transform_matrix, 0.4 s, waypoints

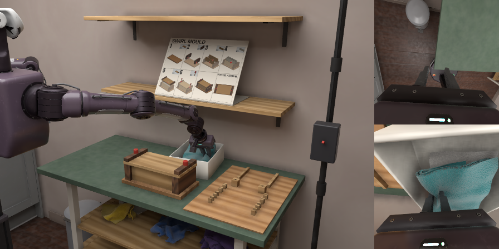R 738 -461 934, 53 -2 -85, -12 99 -10, 15. L 445 301 1069, 1 -14 -99, 0 -99 14, 39. Base. Camera -702 -1145 1588, 84 46 -30, 48 -88 0
right matrix: -0.837 -0.116 0.534 0.738 -0.152 0.988 -0.023 -0.461 -0.525 -0.101 -0.845 0.934; gripper: 0.015
left matrix: 1.000 0.004 0.006 0.445 0.005 -0.990 -0.138 0.301 0.006 0.138 -0.990 1.069; gripper: 0.039
base: 0.000 0.000 0.000

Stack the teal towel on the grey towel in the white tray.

right matrix: -0.838 -0.115 0.533 0.737 -0.151 0.988 -0.024 -0.457 -0.524 -0.101 -0.845 0.935; gripper: 0.007
left matrix: 1.000 0.004 0.006 0.445 0.005 -0.991 -0.137 0.301 0.006 0.137 -0.991 1.069
